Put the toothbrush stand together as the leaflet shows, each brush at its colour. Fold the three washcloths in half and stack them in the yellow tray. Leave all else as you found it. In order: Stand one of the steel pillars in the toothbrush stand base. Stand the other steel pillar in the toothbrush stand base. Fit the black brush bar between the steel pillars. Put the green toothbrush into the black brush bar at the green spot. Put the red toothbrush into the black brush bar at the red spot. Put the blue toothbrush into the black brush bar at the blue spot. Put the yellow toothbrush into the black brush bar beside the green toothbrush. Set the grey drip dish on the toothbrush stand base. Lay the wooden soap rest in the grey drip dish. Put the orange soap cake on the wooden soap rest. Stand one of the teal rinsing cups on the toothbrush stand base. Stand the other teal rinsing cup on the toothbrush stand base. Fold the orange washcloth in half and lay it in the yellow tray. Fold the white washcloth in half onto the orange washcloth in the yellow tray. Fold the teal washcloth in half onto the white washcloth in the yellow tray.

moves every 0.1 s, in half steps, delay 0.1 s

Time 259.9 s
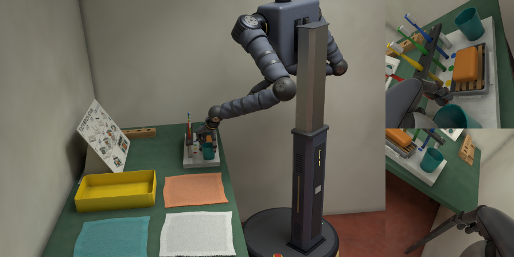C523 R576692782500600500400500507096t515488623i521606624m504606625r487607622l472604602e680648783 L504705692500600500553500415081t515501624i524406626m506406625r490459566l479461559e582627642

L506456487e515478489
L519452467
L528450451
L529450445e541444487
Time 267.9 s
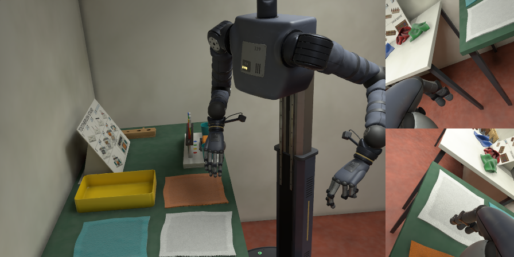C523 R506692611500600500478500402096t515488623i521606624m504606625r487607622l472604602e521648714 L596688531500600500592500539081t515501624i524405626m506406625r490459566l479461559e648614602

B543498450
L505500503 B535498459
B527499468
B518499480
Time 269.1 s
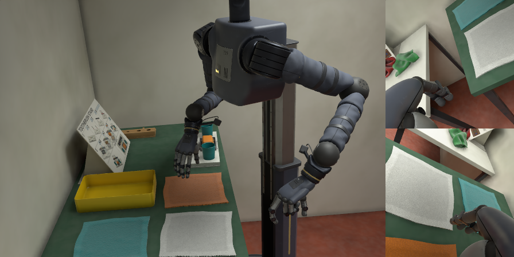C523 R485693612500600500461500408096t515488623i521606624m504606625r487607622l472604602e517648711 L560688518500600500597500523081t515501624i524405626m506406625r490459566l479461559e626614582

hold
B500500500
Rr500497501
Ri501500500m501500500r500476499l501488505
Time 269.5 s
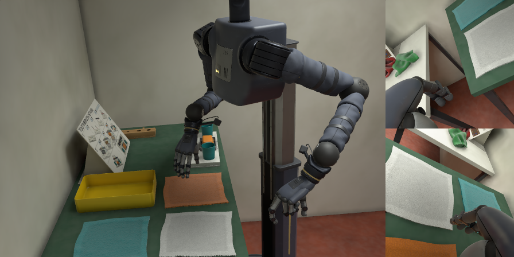C523 R485692612500600500461500408096t515488623i521606624m504606625r487607622l472604602e518648711 L560688518500600500597500523081t515501624i524405626m506406625r490459566l479461559e626614582

Ri502500500m502500500r501442481l504457504
Ri502500500r502441455l507438480
Rr503463450l506451456
Rr501490469l503479458
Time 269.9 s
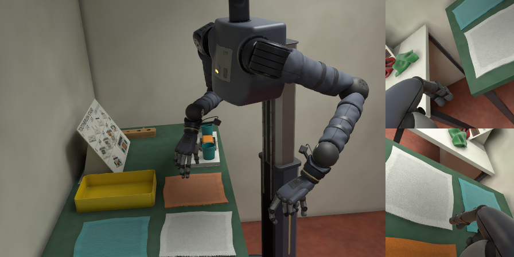C523 R485693612500600500461500408096t515488623i523605624m506606625r488550602l476559604e518648711 L560688518500600500597500523081t515501624i524405626m506406625r490459566l479461559e626614582

Rr501499490l500498479
Rr500500498l500500495
R499500502500498500500t500505501i500491501m500494500r500501495l500501496 L491500506500504500500t500494500i500505500m500506500
R491500506500496500500t500512501i500485501m500488500 L468500524500518500500t500488500i500511500m500512500
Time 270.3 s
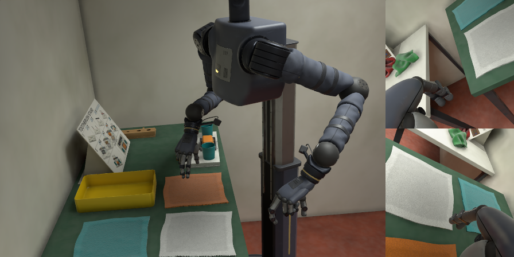C523 R485693612500600500461500408096t515488623i523606624m506606625r490539571l478538563e518648711 L560688518500600500597500523081t515501624i524405626m506406625r490459566l479461559e626614582

R485500511500492500500t500512501i501486500m500488500 L444500541500530500500t500488500i500511500m500512500
R481500513500490500500t500513500i501489500m500488500 L432500547500536500500t500490500i500510500m500505500
R481500513500490500500t500512500i500488500m500488500 L432498547500536500500t500497500i500504500m500505500
R482500512500490500500t500513500i500494500m500488500 L435498547500536500500t500497500i500503500
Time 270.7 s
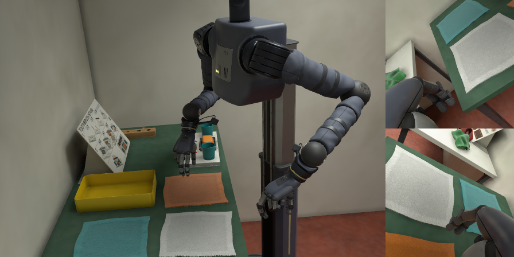C523 R482693614500600500467500406070t515504624i524587625m506591625r490540566l478539560e511646715 L548688526500600500600500501055t515488625i524419626m506417626r490459566l479461559e626618575

R484500513500490500500t500505500i500495500m500495500 L435500547500534500500e485534460
R484500513500490500500t500504500m500495500 L435500547500534500500t500501500e479540458
R484500513500490500500t500504500i500497500 L435500547502536501500t500499500e475542453
R482500514500490500500t500499500i500499500m501499500 L433500546502536501500
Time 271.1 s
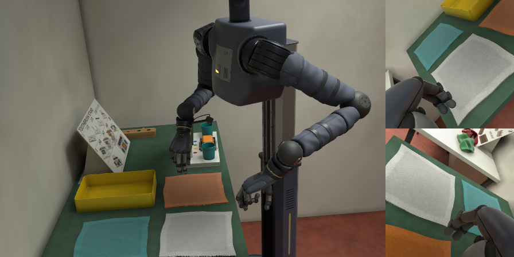C523 R478692617500600500474500403053t515512624i524580625m506581625r490540566l478539560e504644718 L534688536500600500597500474051t515487625i524420626m506421626r490459566l479461559e622626565

R482500512500490500500t500505500i500496500m500497500 L433500546500536500500
R482500512500490500500t500501500i499500500m500499500 L435498547500534500500
R484502513501490498500t500501500i500501500 L441500551502534501500
R484502513501492498500 L459504569502534501500e460536477
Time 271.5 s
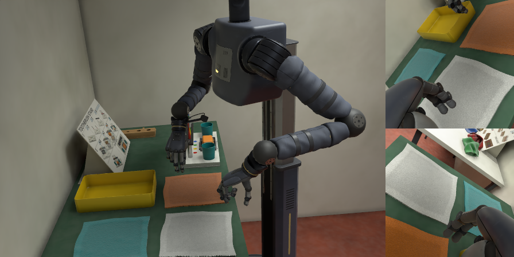C523 R475693620499600500481500402047t515516624i524578625m506579625r490540566l478539560e499641720 L521688545500600499588499452050t515486624i524420626m506421626r490459566l479461559e615634556

R484504513500492500500 L476506586500534500500e470528498
R484504513500492500500 L483504593500534500500e472526505
R484504513500492500500 L486504593502534501500e468528504
R485504511500492500500 L484506592502534501500e464530506
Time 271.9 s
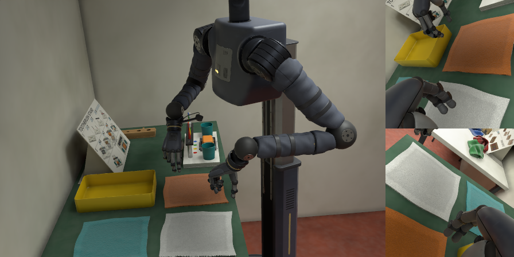C523 R471693623500600500488500401049t515515624i524579625m506579625r490540566l478539560e493637723 L514689565500600499570499429050t515486624i524420626m506421626r490459566l479461559e606642554

R485506511500492500500 L482508590502534501500e459532510
R485504511500492500500 L482506590503534500500e454532514
R484504513498492499500 L482506590501534498500e450534516
R484504513500492500500 L484506592500534500500e446532521
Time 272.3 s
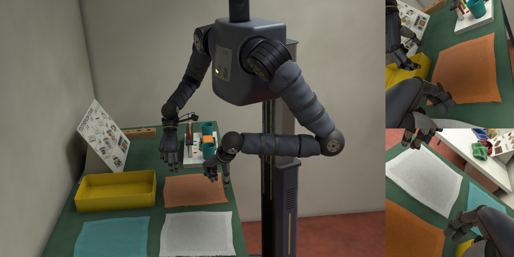C523 R468694625500600500493500400049t515515624i524579625m506579625r490540566l478539560e490635724 L510691582500600500553500415050t515486624i524420626m506421626r490459566l479461559e598647556

R485506511500492500500 L486508588500532500500e451530524
R487506508500494500500 L495508583502526501500
R490506507500496500500 L503510578503522500500e470514508
R492504504497496500500 L507512576503520500500e468514497
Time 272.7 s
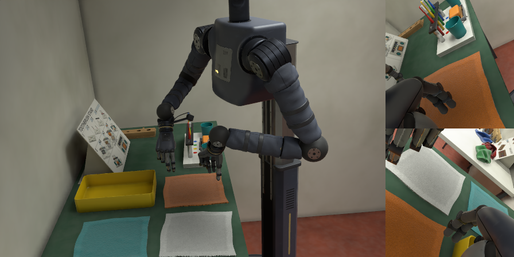C523 R464696627500600500499500400049t515515624i524579625m506579625r490540566l478539560e486632725 L508693604500600500529500404050t515486624i524420626m506421626r490459566l479461559e586654561

R492506504497494500500 L505514575502518501500e463516491
R491506506 L504512577502518501500e454516485
R491506506500496500500 L504512577503520500500e446516483
R492508504500496500500 L505514575503520500500e441516490
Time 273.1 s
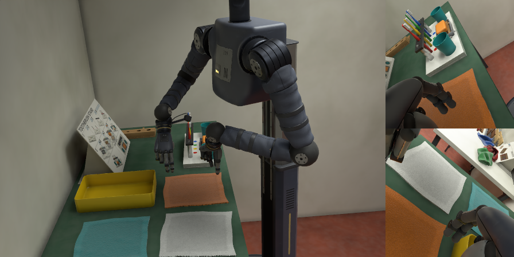C523 R463697628500600499502499400049t515515624i524579625m506579625r490540566l478539560e484631726 L509695618500600500517500401050t515486624i524420626m506421626r490459566l479461559e579657559

R494506505498496499500 L507512566503518500500e453512504
R496502502 L505506538
hold
hold
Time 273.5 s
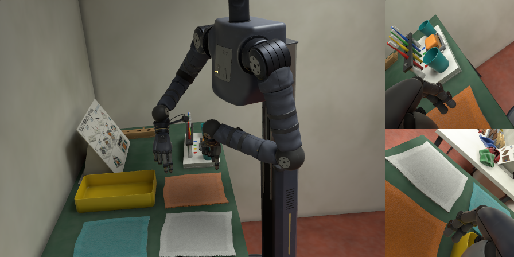C523 R461698629500600498505498400049t515515624i524579625m506579625r490540566l478539560e483630726 L510698632500600501505501400050t515486624i524420626m506421626r490459566l479461559e570659559

hold
hold
hold
R500506503e500506500 L500506500e498508499
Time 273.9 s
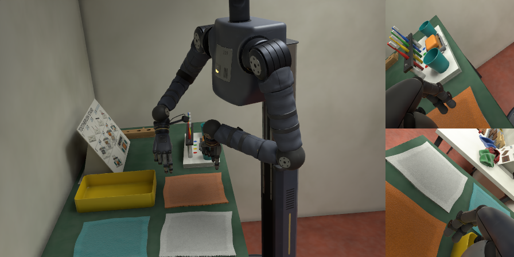C523 R461698629500600498505498400049t515515624i524579625m506579625r490540566l478539560e483630726 L510698631500600502505502400050t515486624i524420626m506421626r490459566l479461559e570659559

R502520501e500520500 L500520500e498522499
R500536500e500536500 L500536500e500536500
R498546499e501544498 L500546500e500542500
R498548499e501544498 L500550500e501542498
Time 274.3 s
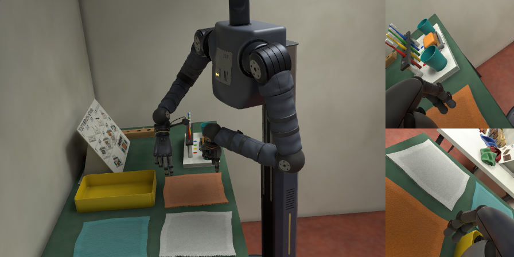C523 R461702629500600498505498400049t515515624i524579625m506579625r490540566l478539560e483634726 L510702632500600501505501400050t515486624i524420626m506421626r490459566l479461559e570663559

R500544500e500542500 L500544500e501540498
R500532500e498536503 L500532500e500540500
R500514500e498522503 L500514500e499526502
R500502500e499506502
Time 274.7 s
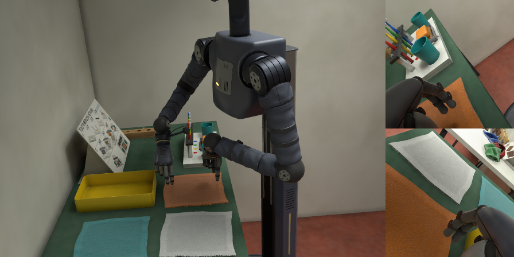C523 R461712629500600498505498400049t515515624i524579625m506579625r490540566l478539560e483644726 L510712632500600502505502400050t515486624i524420626m506421626r490459566l479461559e570674559

hold
hold
hold
R501514498 L500514497
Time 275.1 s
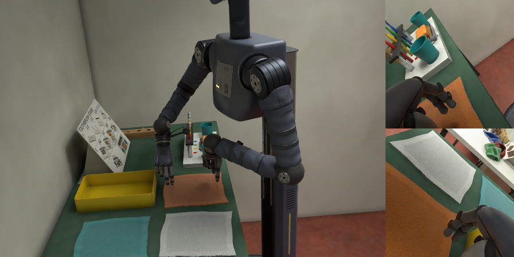C523 R461712629500600498505498400049t515515624i524579625m506579625r490540566l478539560e483644726 L510712632500600502505502400050t515486624i524420626m506421626r490459566l479461559e570674559

R501526498 L500526497
R501530498 L498530499
R501528498 L500528500
R501528498 L500530500
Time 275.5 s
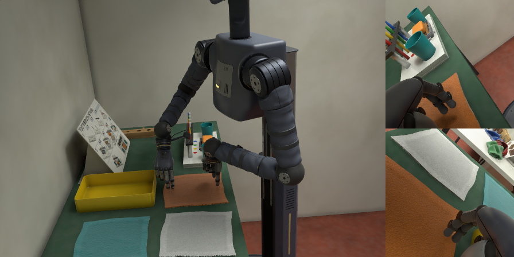C523 R461718629500600498505498400049t515515624i524579625m506579625r490540566l478539560e484646724 L510718631500600502505502400050t515486624i524420626m506421626r490459566l479461559e570674558

R500528500 L501528498
R500520500 L498520499
R500514500502500501500 L500514500
R500510500 L500510500
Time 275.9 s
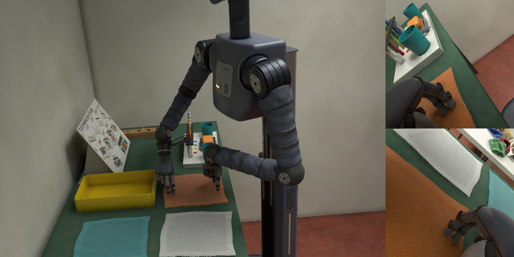C523 R461722629500600498505498400049t515515624i524579625m506579625r490540566l478539560e484648723 L509722631500600501505501400050t515486624i524420626m506421626r490459566l479461559e570674558

R500508500 L502508501
R500506500
L500504500
hold
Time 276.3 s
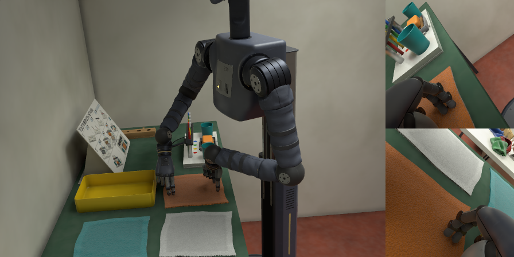C523 R461723629500600499505499400049t515515624i524579625m506579625r490540566l478539560e485649723 L509723631500600502505502400050t515486624i524421626m506421625r490459566l479461559e569673558

Lt501499500m500499500
L501504498497500500500
R500504500504500501500m501501500 L500504500496500499500i500500499
R500506500507500500500t500499500 L500506500493500500500
L500506500493500500500
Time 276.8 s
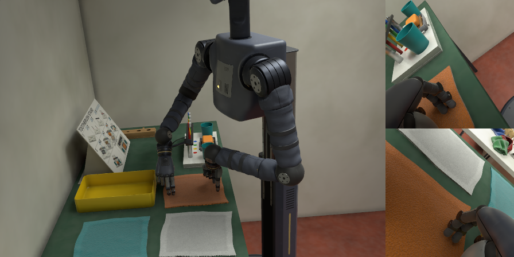C523 R461723629499600501505501400049t515514624i524579625m506579625r490540566l478539560e485649722 L509723631500600499505499400050t515486624i524421625m506421625r490459566l479461559e569674559

hold
Rt499500500m500502501
hold
Rt499504500i499496500m500497501 Lt500495500i500503501m500503501
Rt500512500i500488500m500489500 Lt500488500i500511501m500511501
Rt500508500i499496500m500497500r500500499l501500499 Lt500488500i500512501
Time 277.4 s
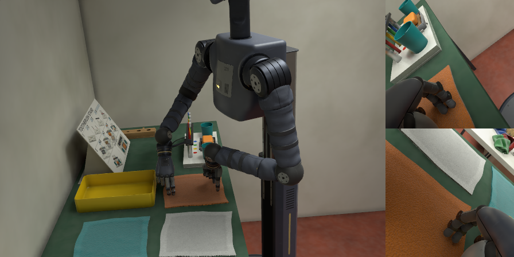C523 R461723629499600501505501400049t515514624i524579625m506578625r490540566l478539560e485649722 L509723631500600498505498400049t515486624i524421625m506421625r490459566l479461559e569674559

R500506503t501516497i499492499m500492498r500500497l501500497 Lt500493499i499505499m500505499
Rt502522494i499488497m499488496 Lt501485496i499509497m500511496r500500497l500500498
Rr500500497l501500497 Lt502479494i498513497m499514496l501500497
Rt501513496i499489498m500491498r500500497l501500497 Li499512498r500500497
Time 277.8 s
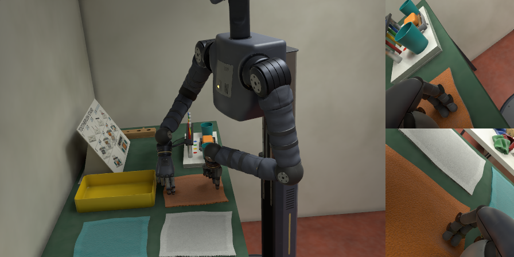C523 R461724628500600501505501400024t516531622i523571625m506570624r490540564l479539557e485650721 L509723632500600498505498400029t515473623i524428625m506428625r490459565l479461559e569674559

Rt500506499i499492499m500494500 L501504496i499509498r500500497l501499497
Rr500500497l500500498 Lt500497500i500506499m500504500
Rt500500501l500500498 Lt499502502i500503500m500501501r500500497l500500498
Rt499498502i500496500m500499501r500501497l500500498 Lt499504502m501500501r500499497l500500498
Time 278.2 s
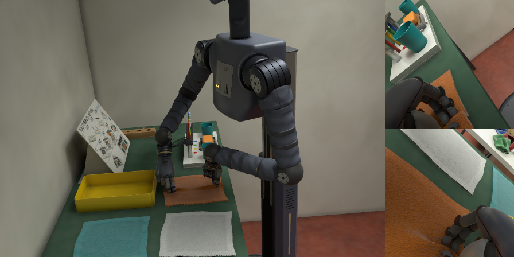C523 R461724628500600502505502400003t517543620i523562624m506560623r490540560l479539554e485650721 L509724631500600498505498400004t516458620i523437624m506440623r490459561l479460555e569674559

Rt499495502i500498500m500500501l500501498 Lt499505502l500500498
Rt499494502i500498500r500501498 Lt499505502i500502501r500499498l500499499
Rt499494502m500501501r500501499l500501500 Lt500505502i500501501m500499501r500499500
Rt499495502i500499500r500501501l500501501 Lr500500501l500499501
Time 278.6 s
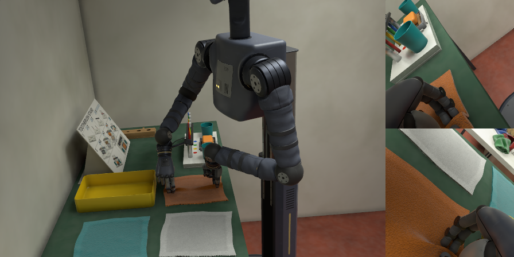C523 R461724628500600502505502400006t516539621i523562624m506560623r490541558l479540552e485650721 L509724631500600498505498400008t516462622i523437625m506440624r490459558l479460553e569674559

Rm501502501r500501502l500500502 Lt500503501r500500503l500500502
Rt500496501r500500503l500500503 Lr500501503l500501503
Rr500499503l501499503 Lr500501503
Rt500501500i500498500m500500501r500499503 Lt500497499i500503499m500502500l501501502
